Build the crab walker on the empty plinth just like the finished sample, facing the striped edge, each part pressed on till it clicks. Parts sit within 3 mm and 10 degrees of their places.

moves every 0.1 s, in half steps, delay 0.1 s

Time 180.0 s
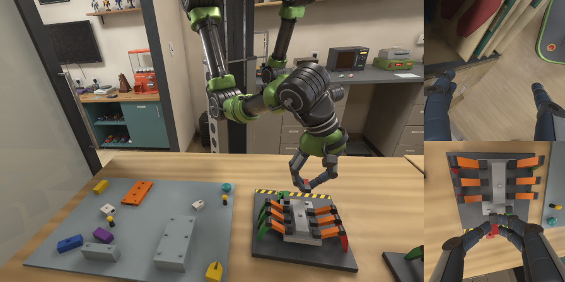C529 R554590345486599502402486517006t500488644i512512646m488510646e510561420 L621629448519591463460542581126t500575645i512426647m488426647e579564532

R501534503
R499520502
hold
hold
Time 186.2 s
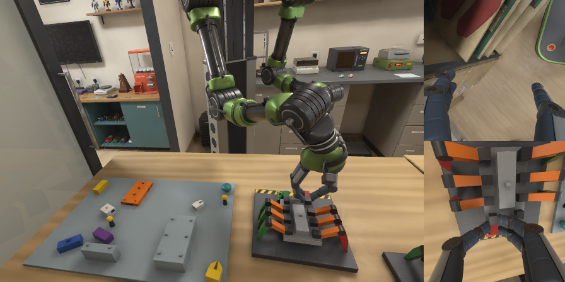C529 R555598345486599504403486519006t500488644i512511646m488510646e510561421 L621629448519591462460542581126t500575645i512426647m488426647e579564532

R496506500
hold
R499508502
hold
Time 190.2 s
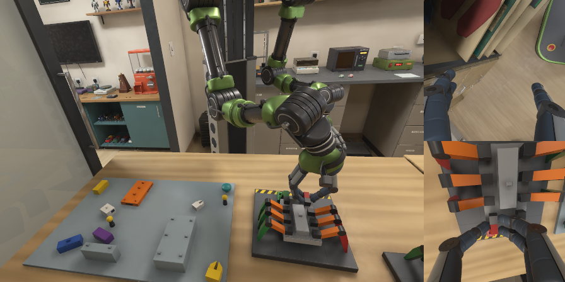C529 R555599345490599505402489519014t500483644i512515645m488513646e509562422 L621629448519591463459542581126t500575645i512426647m488426647e579564532

R499478493509500499500t500500501i500502501m500504501
R498476490511502500500t500501501i500498501m500497501
R498478490511502500500t500503501i500497501
R497484492509502499500i500496500m500495500
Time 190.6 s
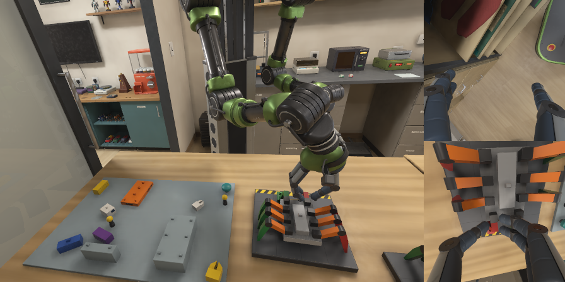C529 R555596344490599509402488519016t500483645i512516646m488515647e510560419 L621629448519591462460542581126t500575645i512426647m488426647e579564532

R497492497t500504500i500495500m500496500
R498500499t500501500i500499500m500499500
R500506500t500508497i500494498m500493498
R499514502t500503500i500498500m500499500
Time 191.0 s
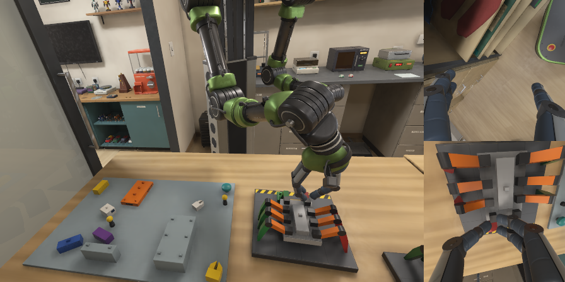C529 R555594343490599513403488519007t500487645i512512647m488510647e511559416 L621629448519591462460542581126t500575645i512426647m488426647e579564532

R499520502t500507497i500494498m500494497
R498524504t500499502i500500501m500502501
R498526504
R498532504t500499501i500499500m500499500
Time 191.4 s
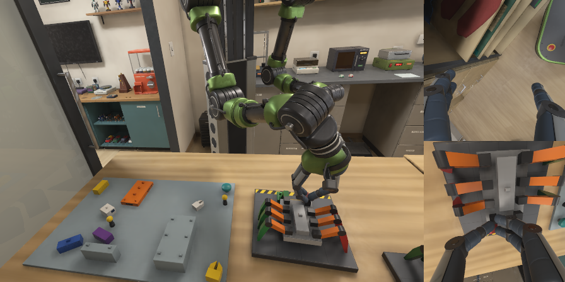C529 R555596343490599513403488519000t500492644i512509646m488508646e511559416 L621629448519591462460542581126t500575645i512426647m488426647e579564532

R497534503t500503498i500495498m500495498
R496534505t500505498i500494498m500494498
Rt500506498i500493498m500493498
Rt500510495i500490496m500490496
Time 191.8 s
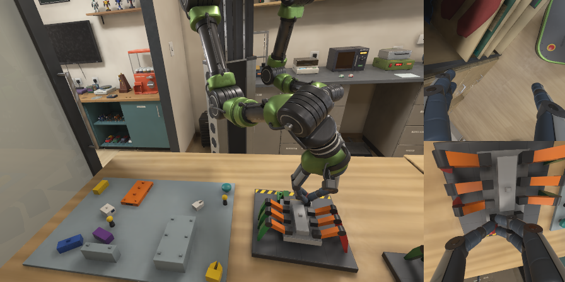C529 R555596343490599512403488519000t500493643i512509645m488508645e511559416 L621629449519591462460542581126t500575645i512426647m488426647e579564532

Rt500514493i500486495m500486495
hold
Rt500516492i500484494m500484494
Rt500517490i500484493
hold
R498518504t500517491
R499504502t500515493i500486495m500485495
R499490502t500512495i500489496m500488496
R495476502500498500500t500510496i500491497m500490497
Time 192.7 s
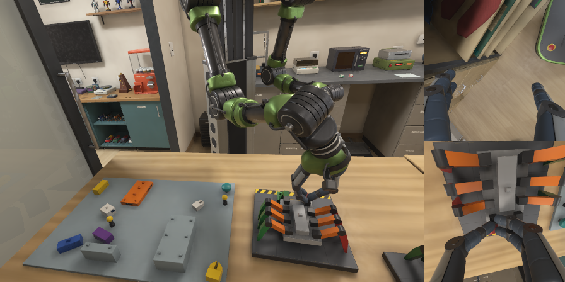C529 R555596343490599513403488519000t500492643i512509645m488508645e511559416 L621629448519591462460542581126t500575645i512426647m488426647e579564532

R475458509493482497500t500500499i500501499m500501499
R452442516482464492500t500481502i500519502m500520502
R428448526463450489500t500470504i500532503m500530503
R418468528449442487500t500467503i500531502m500532502
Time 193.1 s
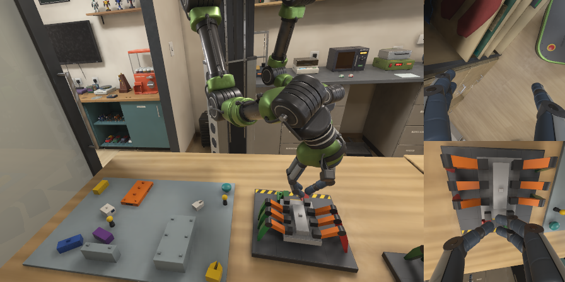C529 R551590343491599506401490509013t500485644i512515646m488515646e509560417 L621629448519591463459542581126t500575645i512426647m488426647e579564532

R414484529439440489500t500479500
R412492528435438494500i500510499m500511499
R409496529434438502500
R409498531434438511500
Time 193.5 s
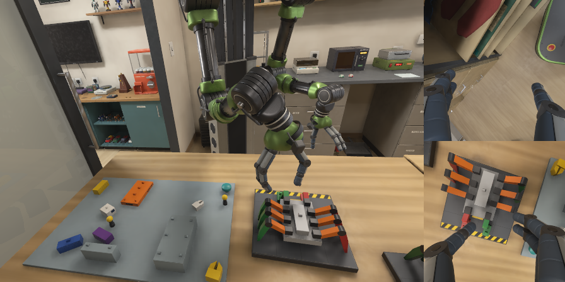C529 R537588347500596473402494479065t500458646i512540647m488540647e501566432 L621629448519591462460542581126t500575645i512426647m488426647e579564532

R406500532436438523500
R402500532440438533500
R400500531447440543500
R398500530455440550500
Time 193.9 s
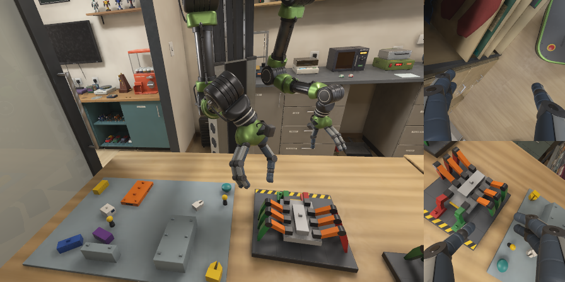C529 R522587351504582443416471453067t500458645i512541646m488541647e495569452 L621629448519591462460542581126t500575645i512426647m488426647e579564532

R396502530465442557500
R396502530473442564500
R394502529482444568500
R394500529489446571500
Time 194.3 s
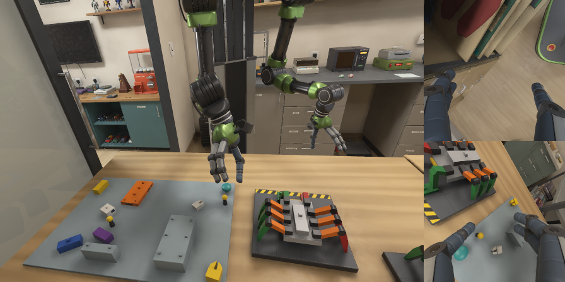C529 R506587355502569428448439440067t500458645i512541646m488541647e494569464 L621629448519591462460542581126t500575645i512426647m488426647e579564532

R392500528496446575500
R393500526503448575500
R393500526506448577500
R395500527509450576500
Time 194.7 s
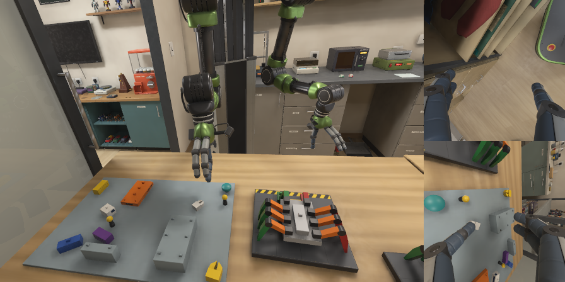C529 R489587359497567426494426433067t500458645i512541646m488541647e495568468 L621629448519591462460542581126t500575645i512426647m488426647e579564532

R395500527514450575500
R396502525518450575500
R394502524525450574500
R395502523533450571500
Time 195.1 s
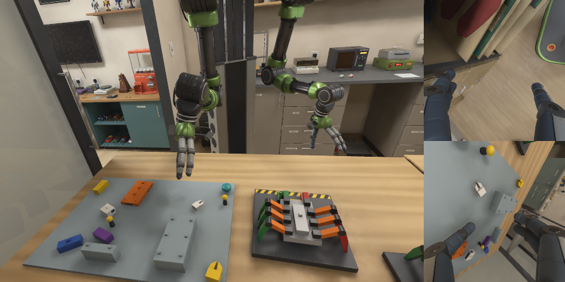C529 R473587363490570429541437433067t500458645i512541646m488541647e496568471 L621629448519591462460542581126t500575645i512426647m488426647e579564532

R395502523542450566500
R398502520549450558500
R401504519557448546500
R404508516563448536500
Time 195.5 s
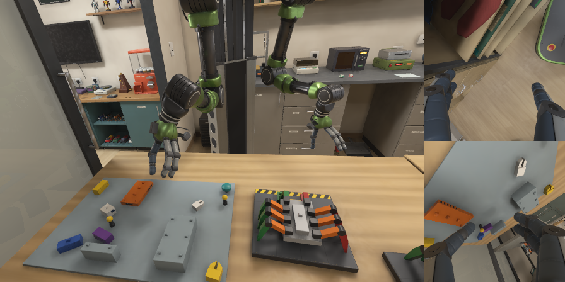C529 R457588367484580442575471440067t500458645i512541646m488541647e497568469 L621629448519591462460542581126t500575645i512426647m488426647e579564532

R409510514569448521500
R415512511575448508500
R424516511577452492500
R435520509576456480500
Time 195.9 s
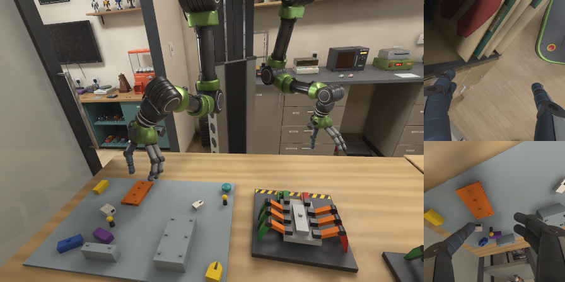C529 R443591370487595471591499459067t500458645i512541646m488541647e495569456 L621629448519591462460542581126t500575645i512426647m488426647e579564532

R449530507564464477500
R463540506548474479500
R478544506530484487500
R490540504
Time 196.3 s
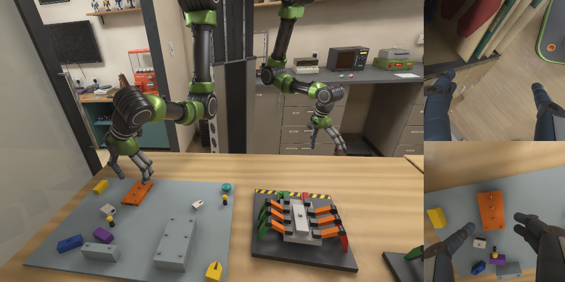C529 R435596371502600503597499477067t500458645i512541646m488541647e487568440 L621629448519591463460542581126t500575645i512426647m488426647e579564532

R497528503
R501516503
R501508503
hold
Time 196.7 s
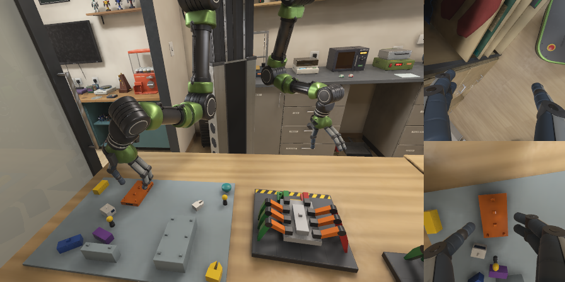C529 R434601372503600507598498479067t500458645i512541646m488541647e486567439 L621629448519591462460542581126t500575645i512426647m488426647e579564532

hold
hold
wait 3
R501512503
R500526504498502499500
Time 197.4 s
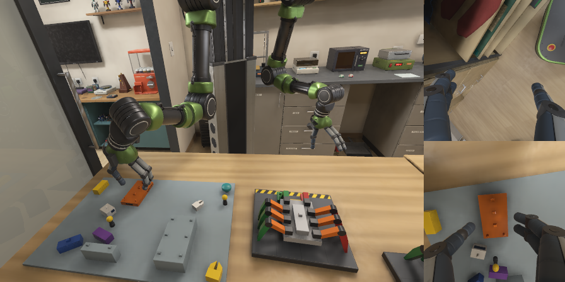C529 R434601372503600507598498479067t500458645i512541646m488541647e486567439 L621629448519591463460542581126t500575645i512426647m488426647e579564532

R502538505
R500540504t500504500i500496500m500496500
R501534503t500505500i500495500m500495500
R501526503t500505500i500495500m500495500
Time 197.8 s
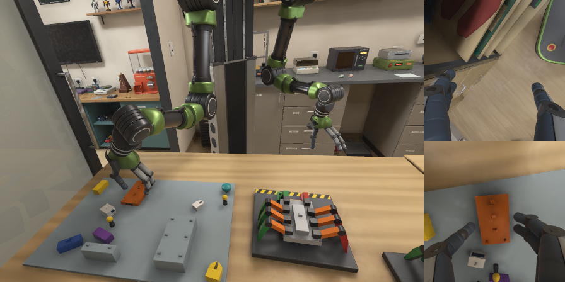C529 R435607372504600506598498478063t500459645i512540646m488540647e487567440 L621629448519591463460542581126t500575645i512426647m488426647e579564532

R501518503t500505500i500495500m500495500
Rt500505500i500495500m500495500
Rt500500501i500495500m500495500
Rt500507499i500495499m500495499
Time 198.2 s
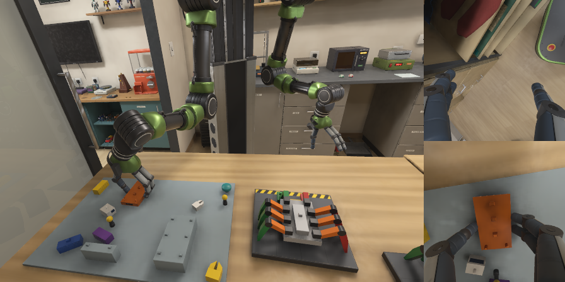C529 R435609372504600506598498478055t500463646i512535647m488535647e487568441 L621629448519591462460542581126t500575645i512426647m488426647e579564532

Rt500522494i500484497m500484496
Rt500535487i500474493m500474493
Rt500538485i500471492m500471491
Ri500469491m500469491
R501494503
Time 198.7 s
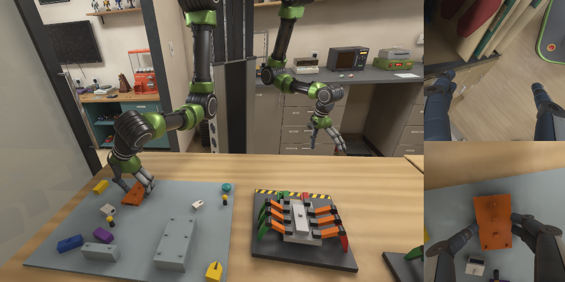C529 R435610372504600506598498478051t500466644i512535646m488534646e487568441 L621629448519591463460542581126t500575645i512426647m488426647e579564532

R501488503
R499474502
R499464502
R500466500
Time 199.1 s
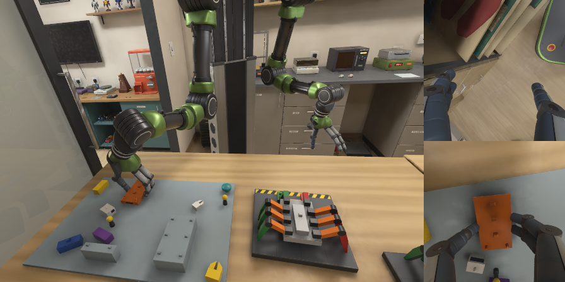C529 R435608372504600506598498478051t500466644i512535646m488534646e487568441 L621629448519591463460542581126t500575645i512426647m488426647e579564532

hold
hold
hold
R499496502
